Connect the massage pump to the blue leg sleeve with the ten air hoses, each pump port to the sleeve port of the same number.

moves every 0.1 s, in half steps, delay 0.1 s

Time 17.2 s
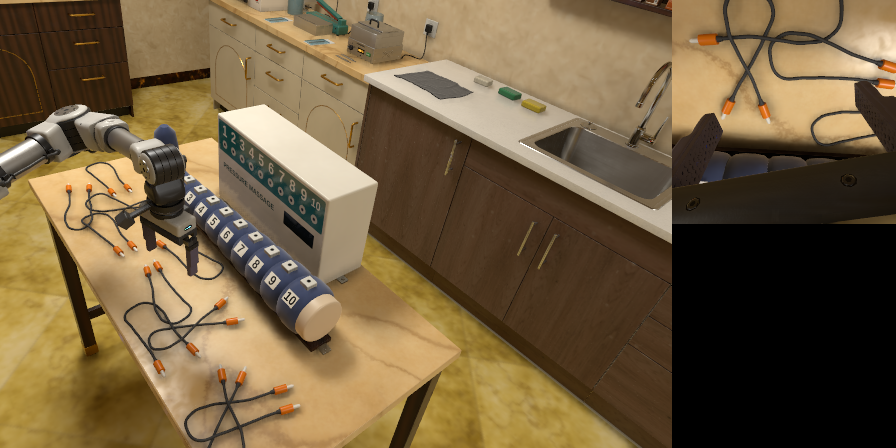C537 R436680443500600500416500555110e370641502

hold
E510500
E534500
E562499
E580499
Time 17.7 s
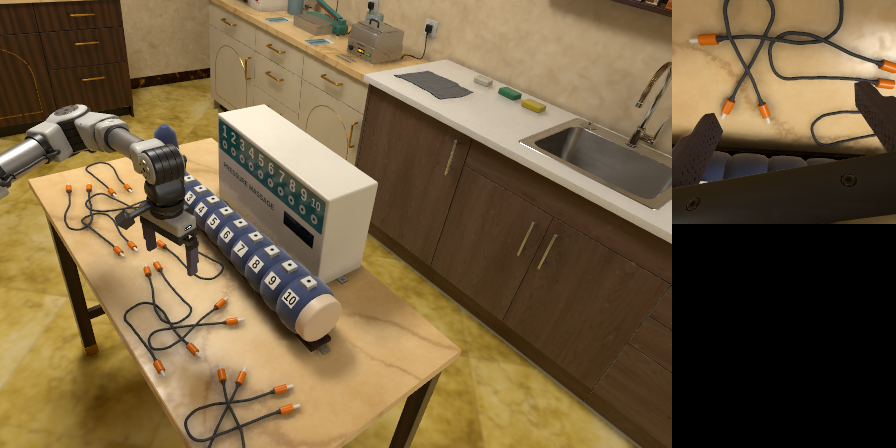C537 R436680443500600500416500555110e370641502

E575499
E551499
hold
hold
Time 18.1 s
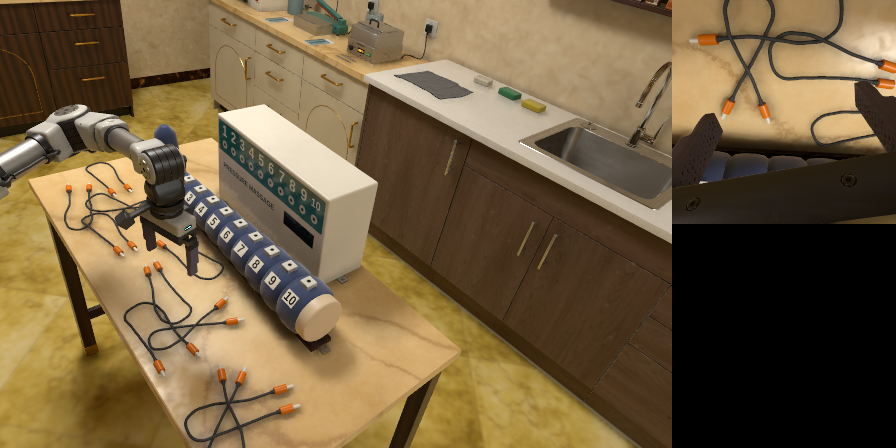C537 R436680443500600500416500555110e370641502

hold
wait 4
R499500503 B500501498
R499500506500498500500 B501502496
R497500507500496500500 B501503493
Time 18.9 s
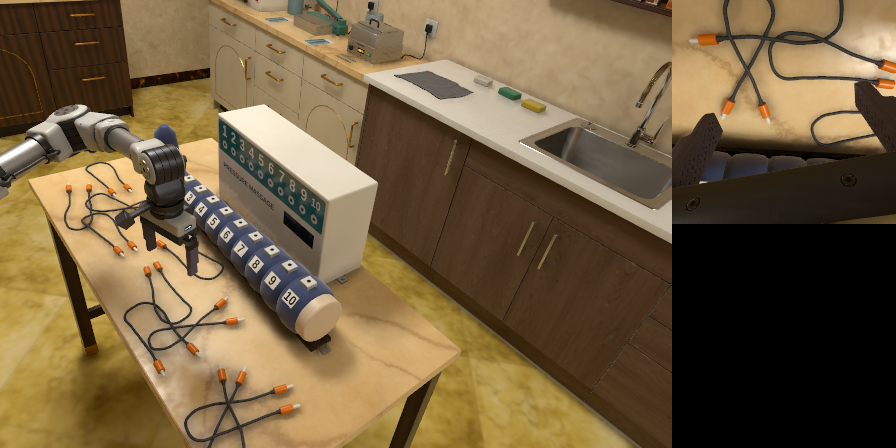C537 R436680443500600500416500555110e370641502

R495500510500496500500 B501505491
R494500513500496500500 B502506488
R494500516500494500500 B503507485
R494500519500492500500 B503508483
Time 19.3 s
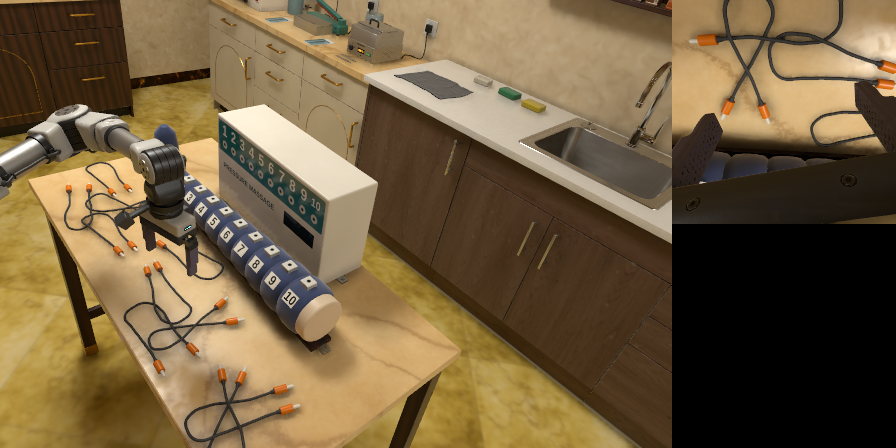C537 R435680443500600500416500555110e370641503

R495500521500492500500 B503509481
R492498523500492500500 B503510480
R492500523500492500500 B503511478
R491502524500492500500 B503511477
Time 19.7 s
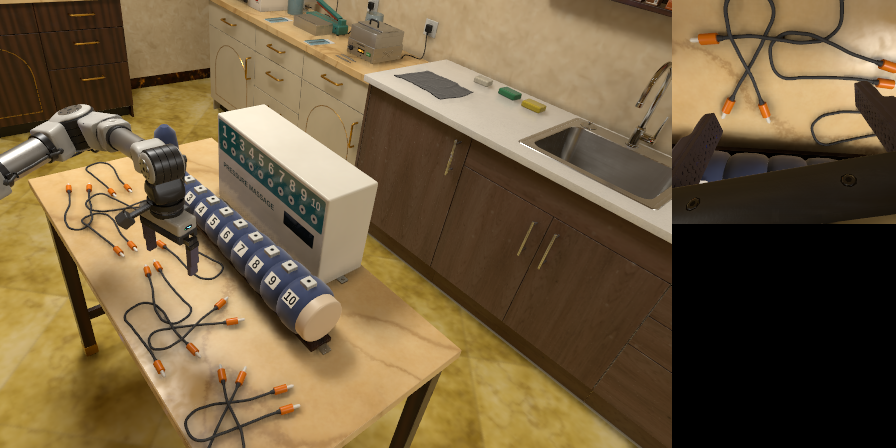C537 R436680443500600500416500555110e372641504

R491500525500490500500 B504511476
R490500526500490500500 B504511476
R491500526500490500500 B504512476
R490500525500490500500 B504512476
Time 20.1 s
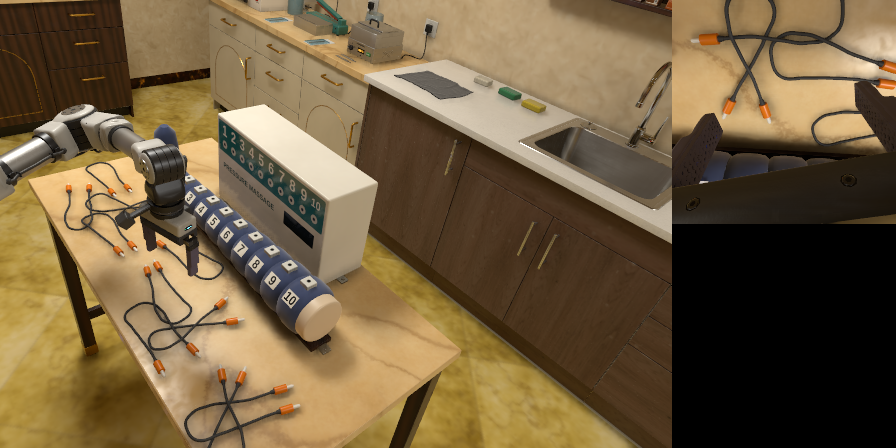C537 R436680443500600500416500555110e373642505

R492500524500492500500 B504511477
R492500524500492500500 B504511478
R493500521500492500500 B503510479
R492500520500492500500 B503509480
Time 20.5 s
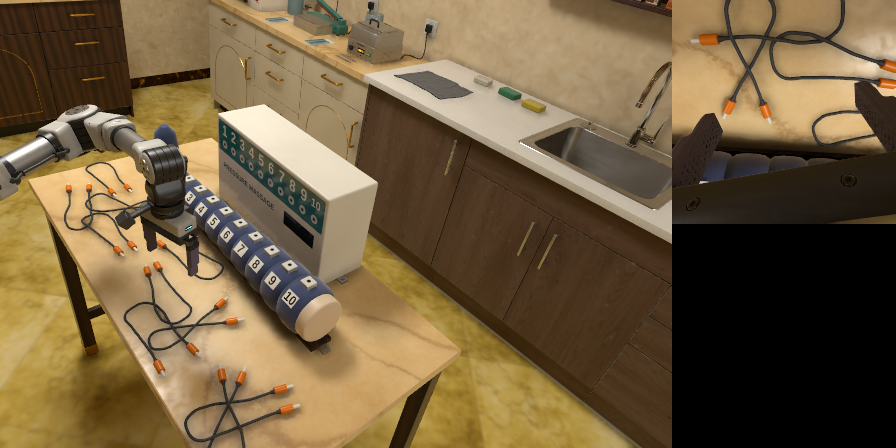C537 R436680443500600500416500555110e374642506

R493500519500494500500 B503508482
R495500517501494501500 B502508484
R495500514500494500500 B502507487
R495500512500496500500 B502506489
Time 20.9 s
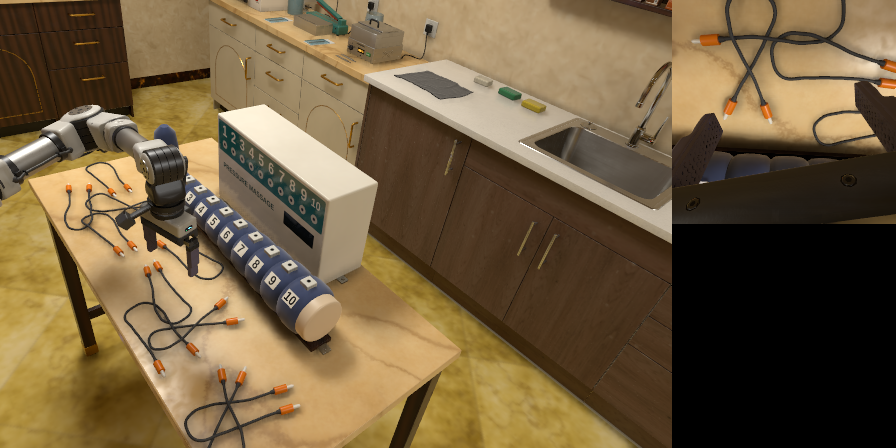C537 R436680442500600500417500555110e376642507

R498500509500496500500 B501504492
R500500506 B501502494
hold
R500500500
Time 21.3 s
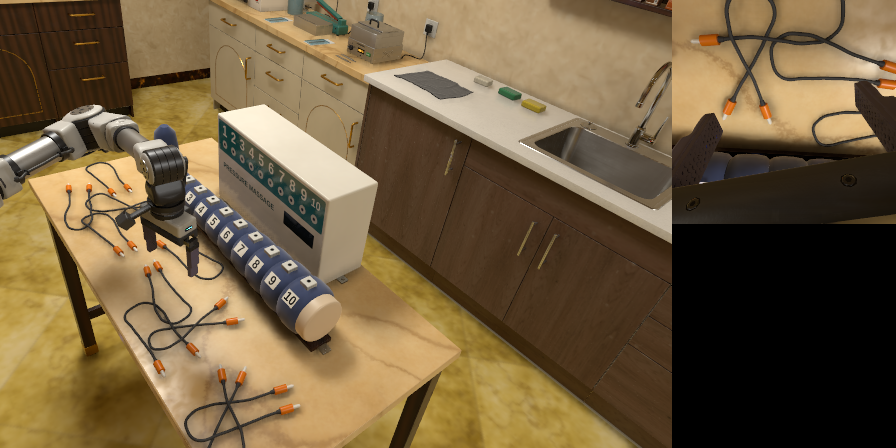C537 R436680442500600500416500555110e376642507

hold
hold
hold
R500498500
R500488500e500488500
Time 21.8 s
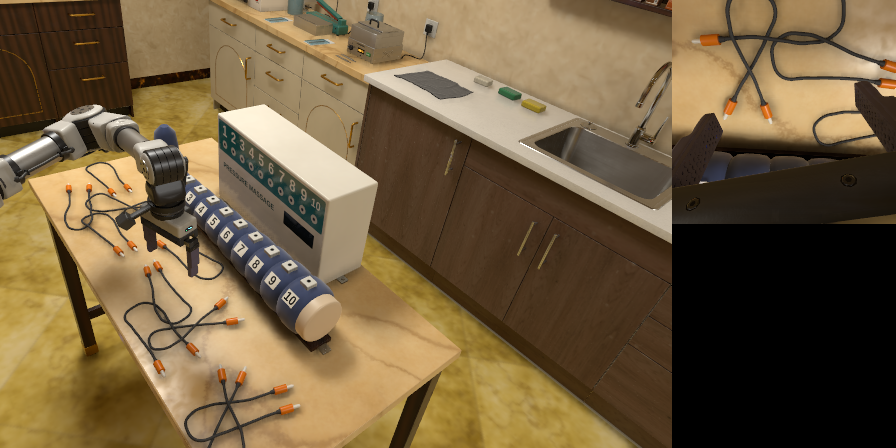C537 R436680442500600500416500555110e376642507

R500470500e500470500
R500454500e500456500
R500448500e500452500
R500448500e501452498
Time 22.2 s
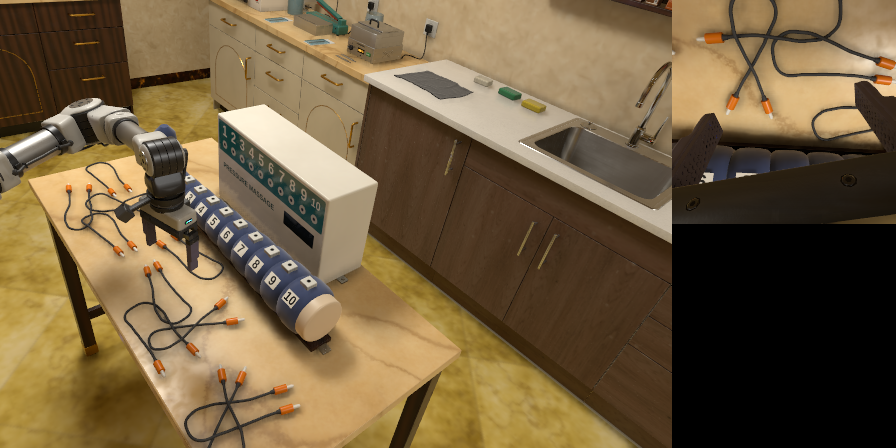C537 R436674442500600500417500555110e376637507

R500454500e500456500
R500468500e499462502
R500486500
hold
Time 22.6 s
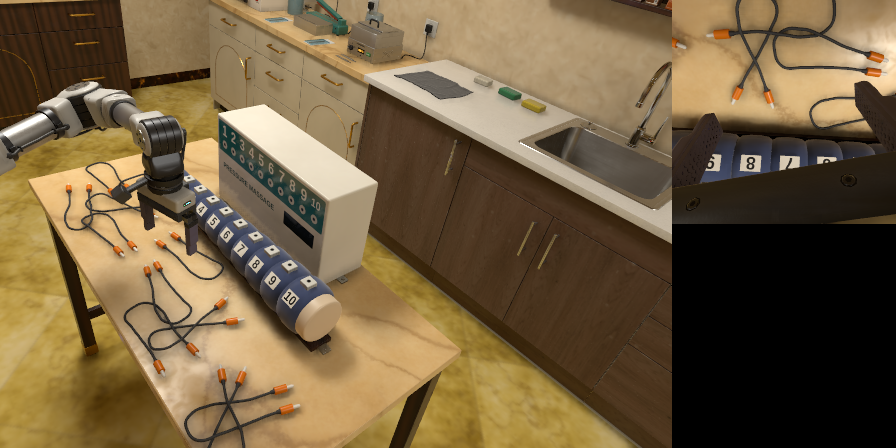C537 R436664442500600500417500555110e376626507

hold
hold
hold
R500474500e490456499
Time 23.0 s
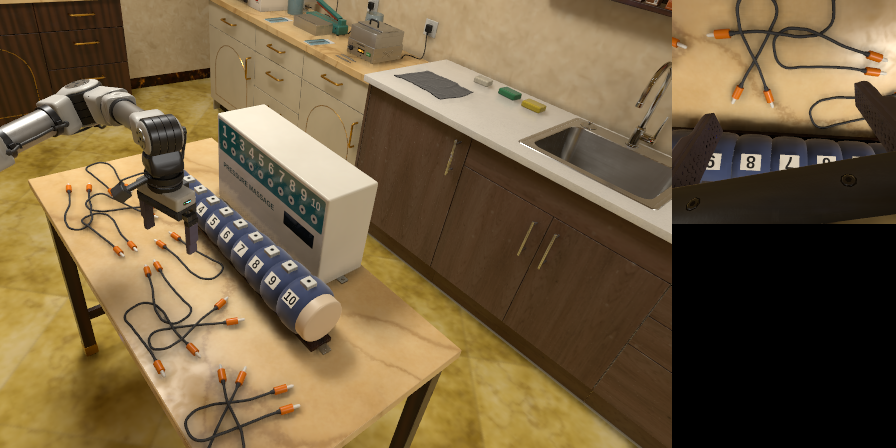C537 R436664442500600500417500555110e376627507

R503448503e482412493
R506420505e482402487
R511406509e490426484
R520396517
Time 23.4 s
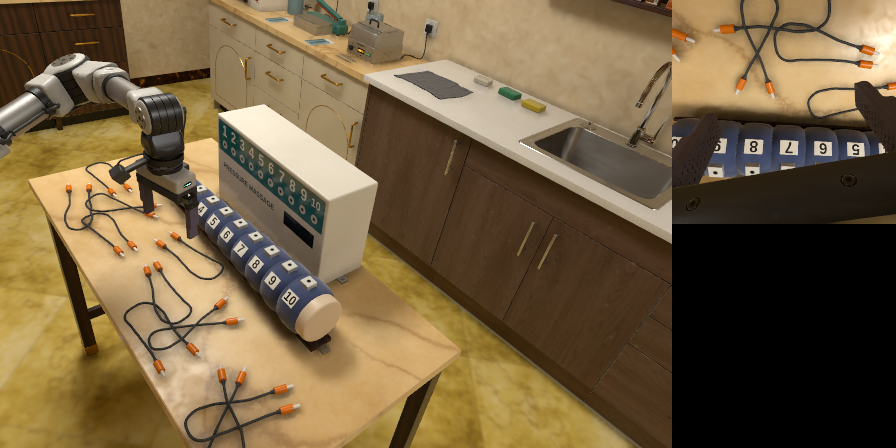C537 R437652443500600500417500555110e374613506

R526396522
R524410521
R518430515
R509462511
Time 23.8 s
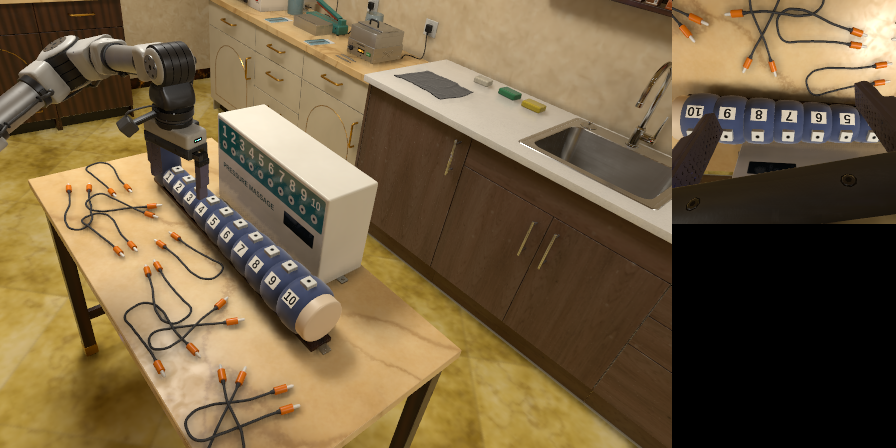C537 R441632447500600500417500555110e375603502

R503488505
R502500501
hold
R500500494497500500497
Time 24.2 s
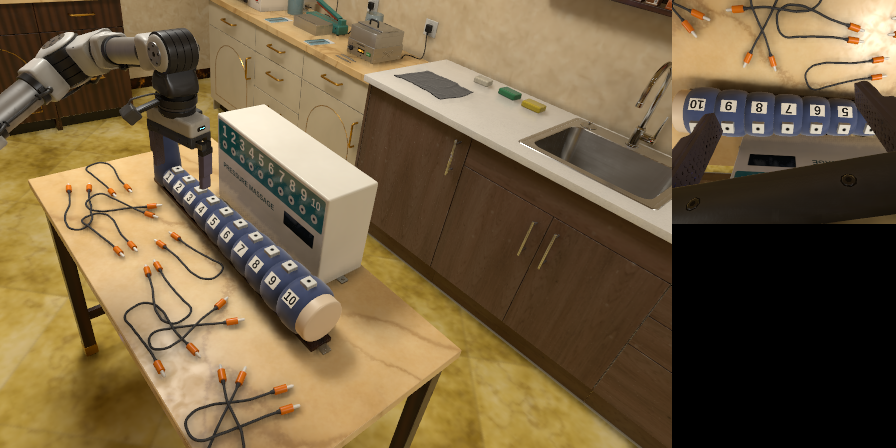C537 R442629448500600500417500555110e375601500

R497498469477500502500
R496492439454500505491
R498476412428498508500
R500452398413494507494
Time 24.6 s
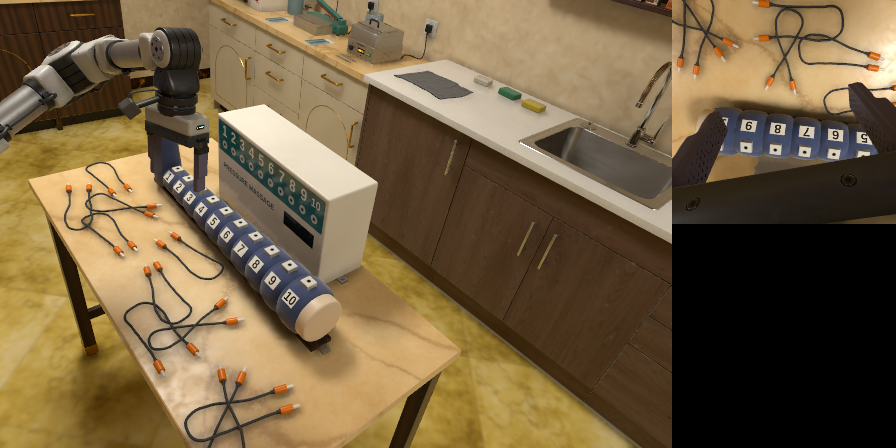C537 R442628439497598478417510554101e377605502

R507424404408488506500
R519402419410482508495
R531386442411476509500
R540376468414472509494e507566504
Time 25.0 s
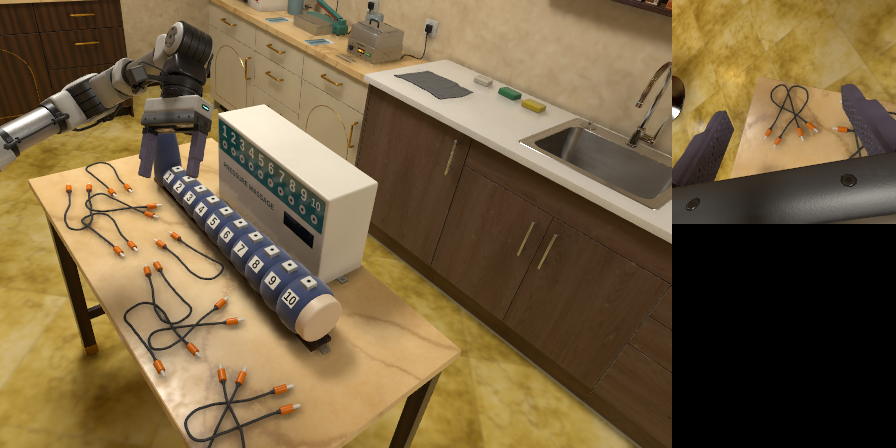C537 R445608419499559419410535526090e382626504

R552372500418466507500e498560506
R565376526424462509494e495550506
R575388553430458509500
R582400574435454508494
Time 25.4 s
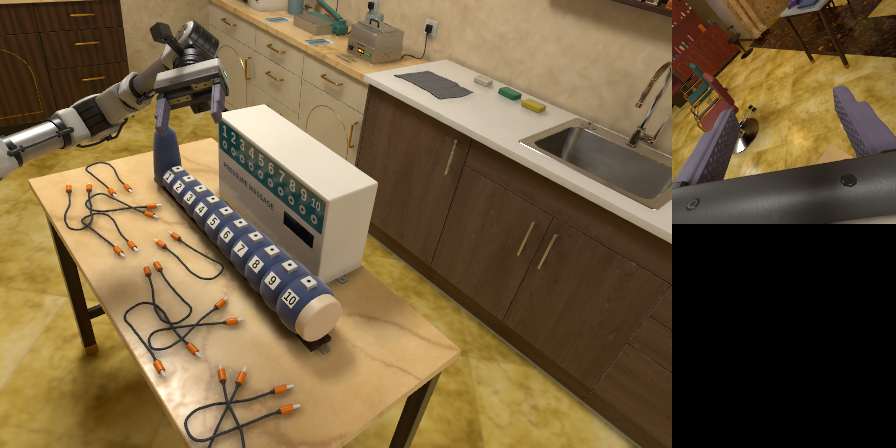C537 R455586422517515403406534489078e381634505

R583416597444452508500
R581434612450452510495
R577452625455450509500
R572466634461448509494
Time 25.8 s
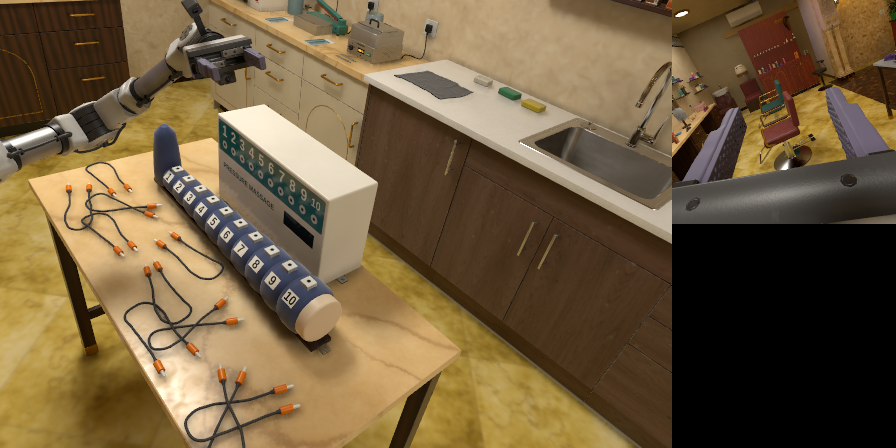C537 R472569442548481415415515449067e378640507

R564480641465450510500
R556492644468450510494
R548504651474448509500
R539514653478450510495
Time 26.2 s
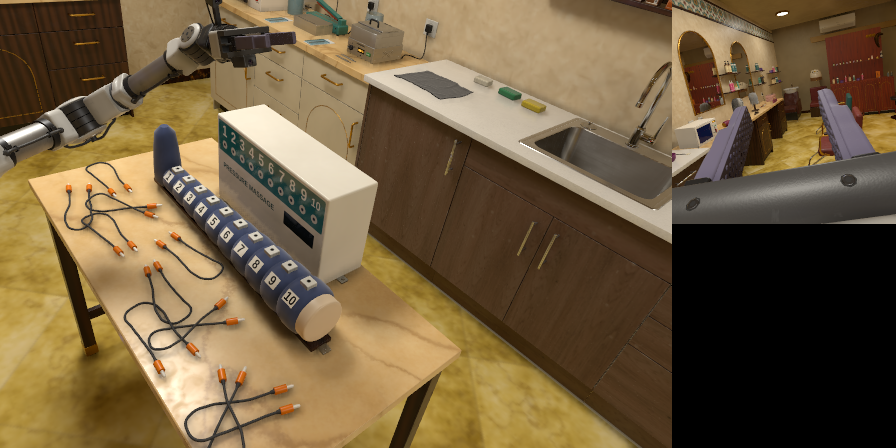C537 R485566471576468443438493421055e370639510

R527522654480450512500
R519528655483450511494
R506534654487450512500
R497538652488450514494
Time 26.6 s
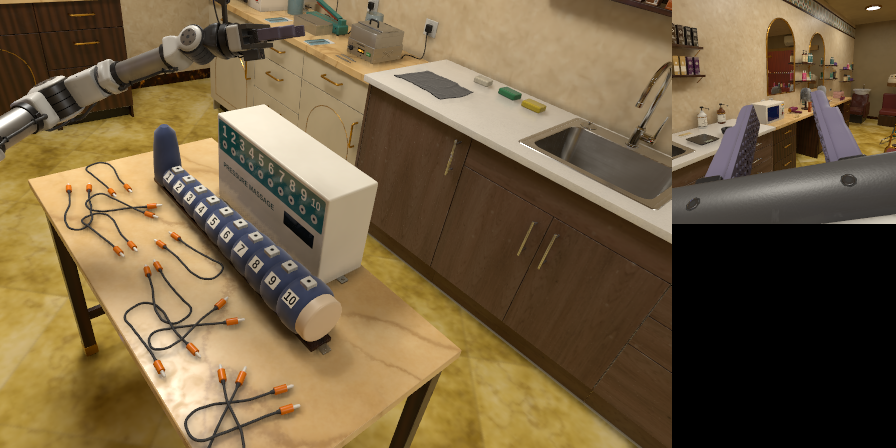C537 R491570502592469478470477407044e357630514

R487542652488452514500
R477546651487454512495
R467550648487454512500
R457552644486454514497
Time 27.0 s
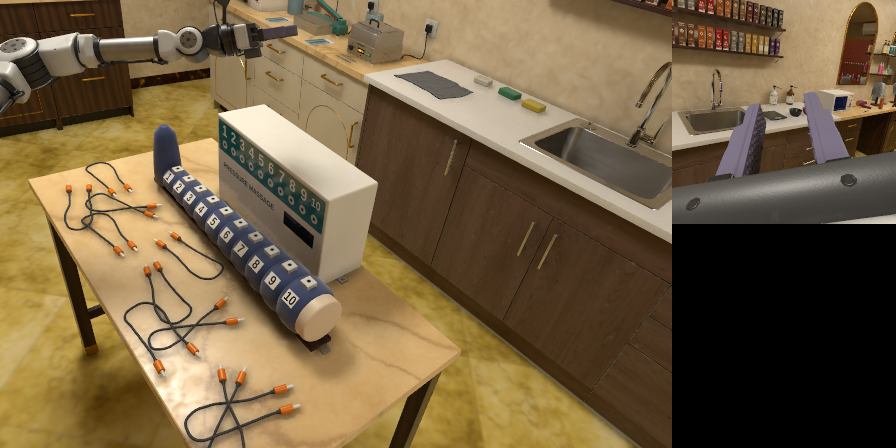C537 R489580533597477512504467406033e345611513

R449554638484456516500e483414465
R442558634483456514500e490438471
R433564629481456516500e492458478
R427568624479458516500e493470484
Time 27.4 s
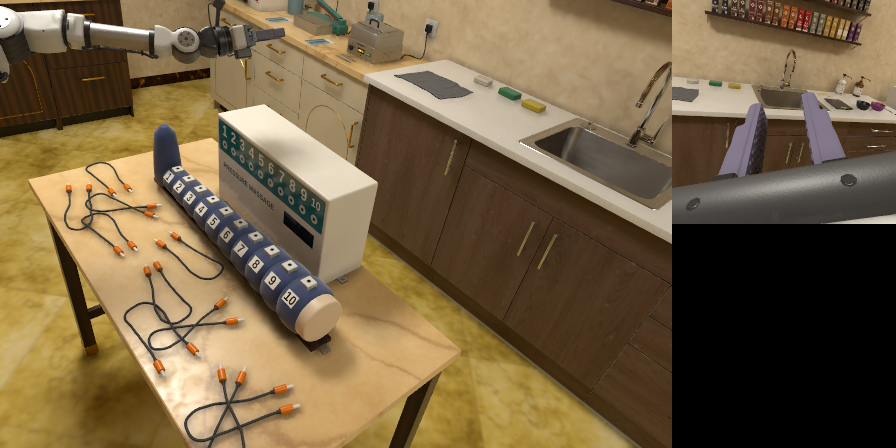C537 R478591562589489544536458416030e340595507

R420572613477460515500e493480489
R417576605476462516500e492486494
R412584596473462516500e491496498
R407584589471464515500e489504501
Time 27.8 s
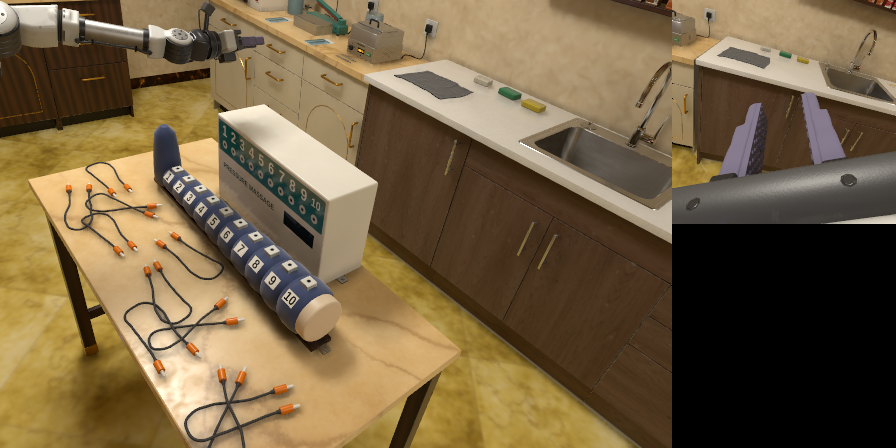C537 R461606585574508567562452438030e338591505

R400590581471464515500e484514507
R397592570469466515500e476526513
R394598557466466516500e466546521
R392600548464468514500e461564527
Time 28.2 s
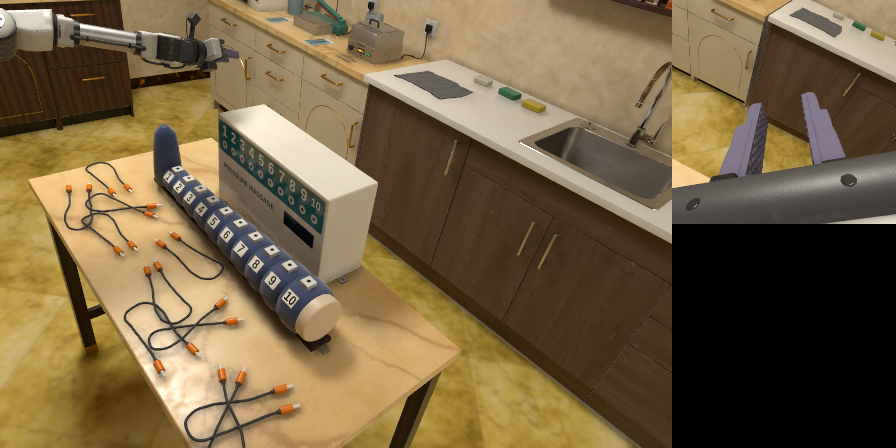C537 R441625602553530579579449466030e335594507

R391602536463470513500e457572526
R389604526460470513500e467554517
R386604514457470514500e474530507
R389602501456472512500e476522503
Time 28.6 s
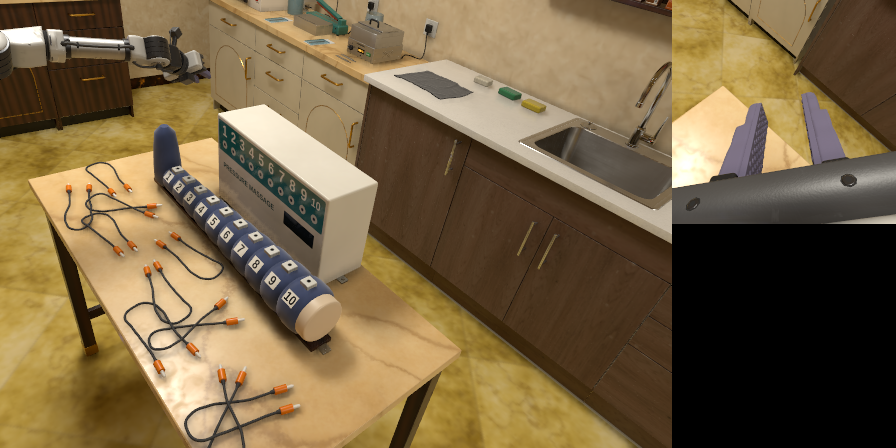C537 R418646609532556576588453498030e326607511

R388602487453474510500e473522504
R390602475450474510500
R390598462448476509500
R395592448445478506500
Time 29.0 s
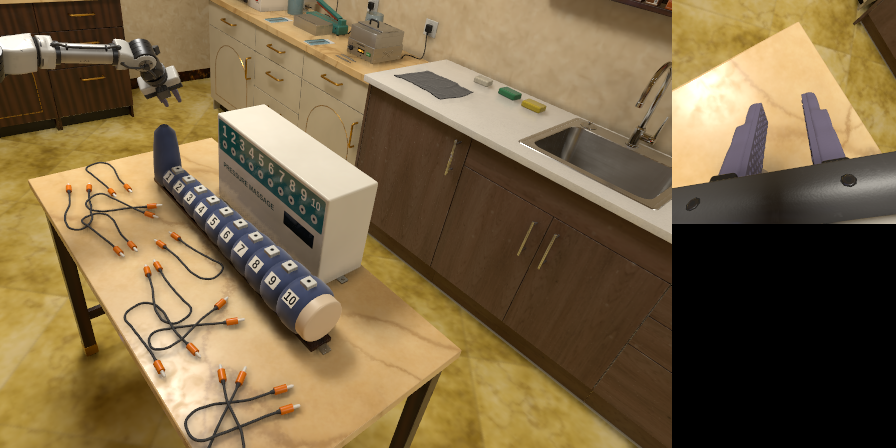C537 R395668606514581556589464530030e321612512

R398588435441480505500e467530499
R401580425439480504500e470528498
R407570411435482500500e466538497
R414560401431484494500e461548496
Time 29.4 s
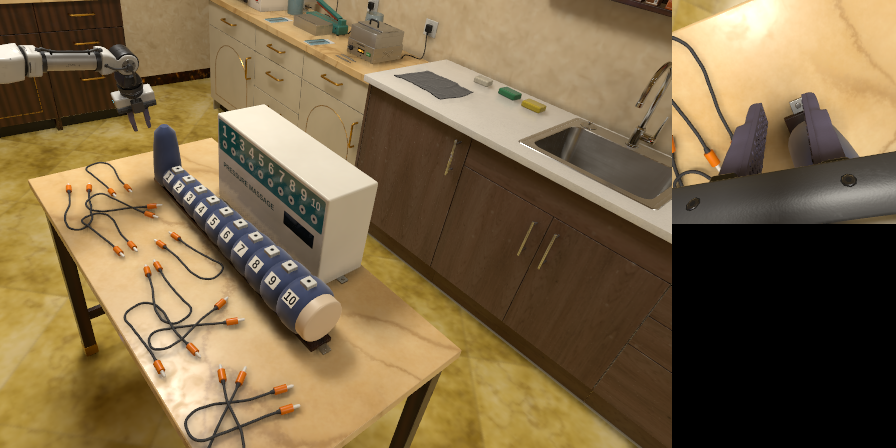C537 R373686592506598519583485553030e313619512

R428544393427486481500e454548490
R448534394428486471500
R484550423441488461500
R516576459458488460500
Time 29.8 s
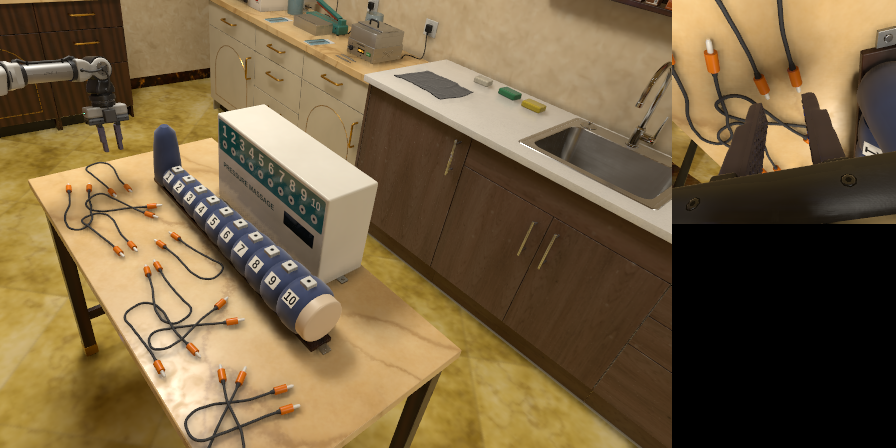C537 R360695571521593471577502564030e304629510

R526592488477492475500
R519584503e533552507
R509550505
R503518503
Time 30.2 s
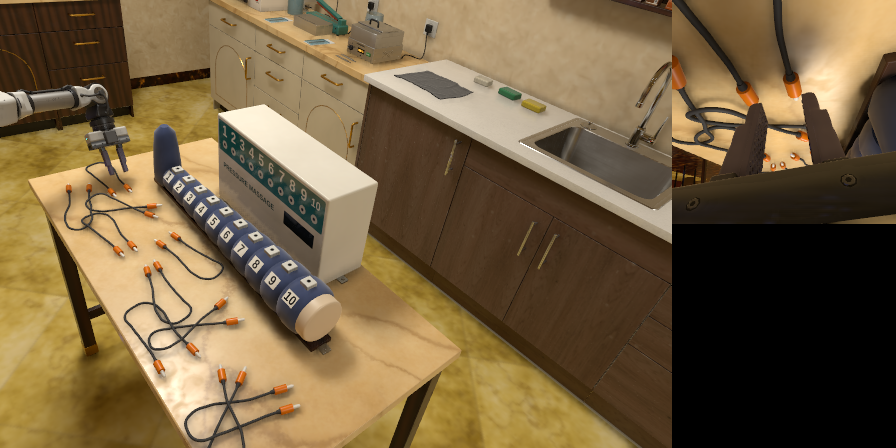C537 R364712569536584459575500567030e306646511

hold
hold
R514512493497500497493
R526524488495498496500
R522520490
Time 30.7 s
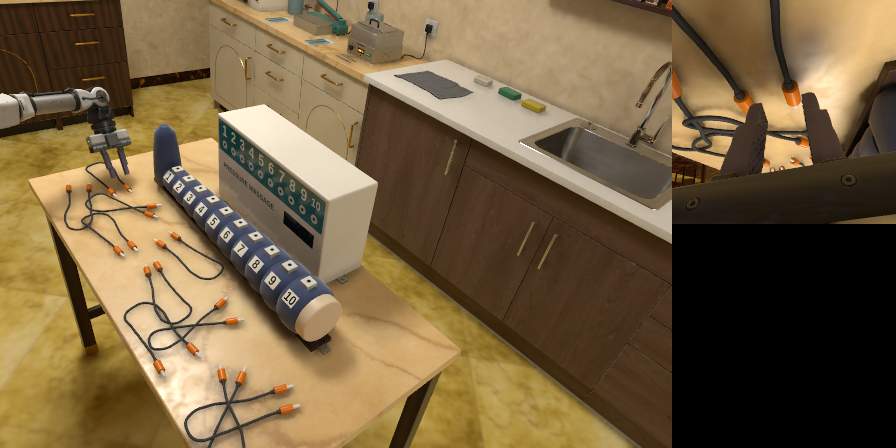C537 R365713568537583459574500567030e308648511

R508508496498500499500
R507510495
R512518492498500499500
R513524488
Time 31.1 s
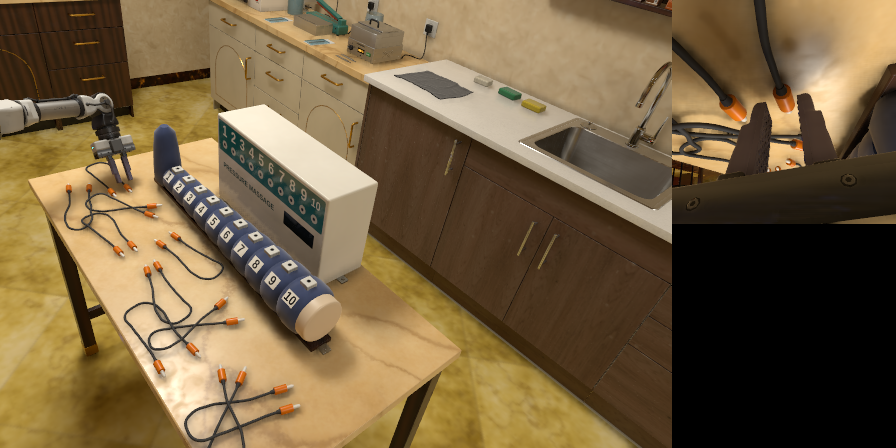C537 R368717567538582458574500567023e309650511

R509522489
R505512494
hold
R501500498
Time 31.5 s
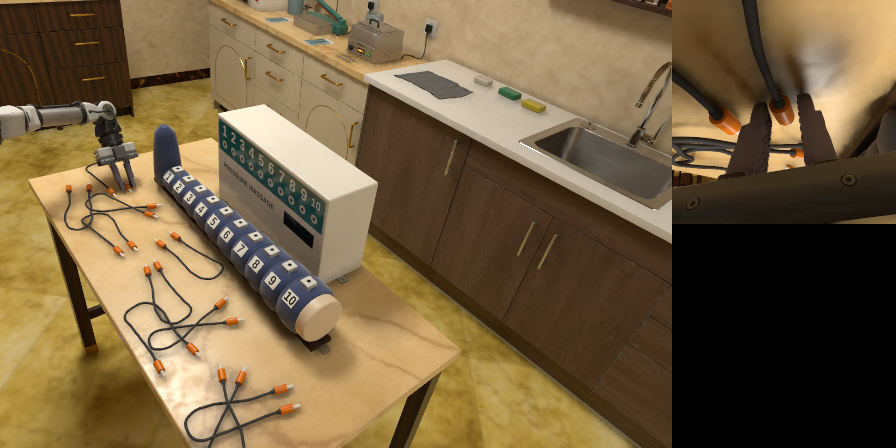C537 R370721565539582457574500567023e309653511

R501500498500500500477
hold
hold
hold
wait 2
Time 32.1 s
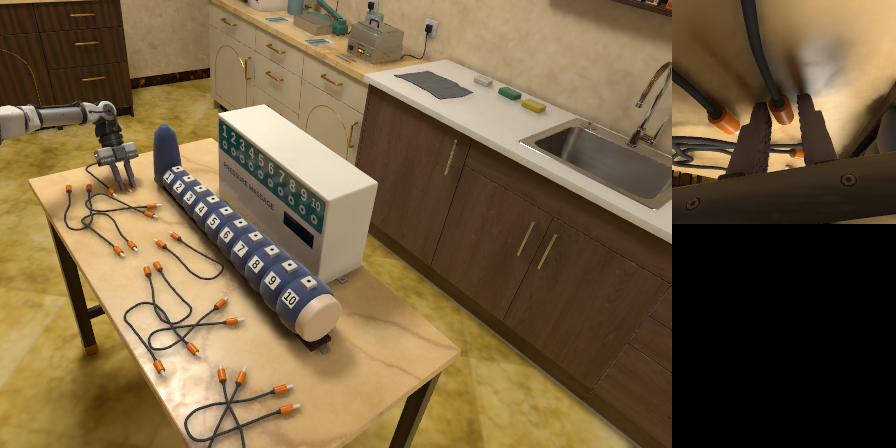C537 R370721565539582457574500567023e309653511

hold
hold
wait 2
R500482500502500501500e493482502
R500462500506500502500
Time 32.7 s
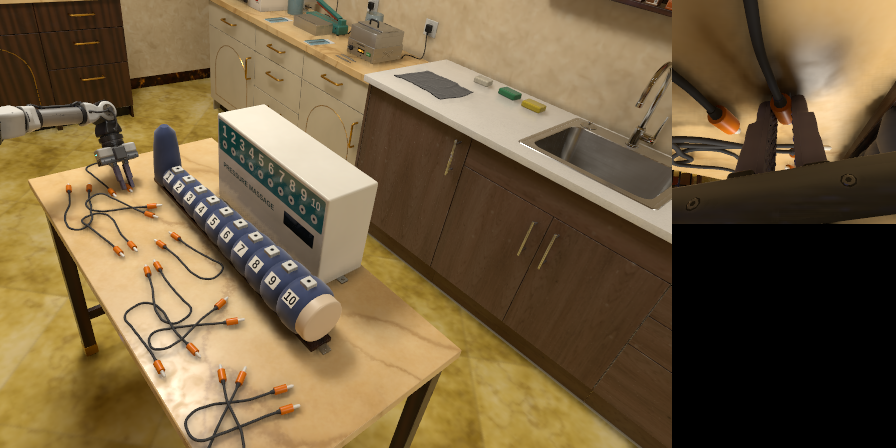C537 R370721565539582457574500567013e309653511

R501438496518502507500
R505424488529504512500
R508420481544506522500
R513426475556508529500e450384476
